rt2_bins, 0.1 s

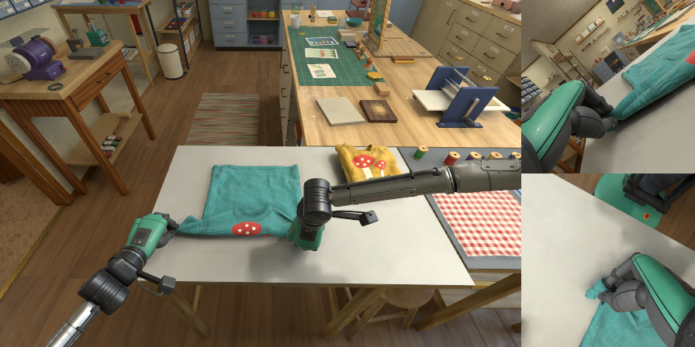R 425 -136 892, 73 -18 -66, -64 17 -75, 0, tips 15 40 125, 21 53 126, 4 49 127, -13 47 122, -28 49 109. L 416 231 891, 54 -10 -84, -83 12 -54, 0, tips 16 -40 124, 22 -52 126, 4 -46 124, -13 -47 122, -28 -49 109. Base. Head 0 46. Camera 86 0 1453, 69 0 -73, 0 -100 0

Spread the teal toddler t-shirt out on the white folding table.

0 128 127 128 129 134 129 255 127 110 134 129 140 131 128 140 131 128 134 128 128 134 128 128 128 128 128 128 128 255 128 128 128 128 128 128 128 128 128 128 128 128 128 128 128 128 128 128 128 128
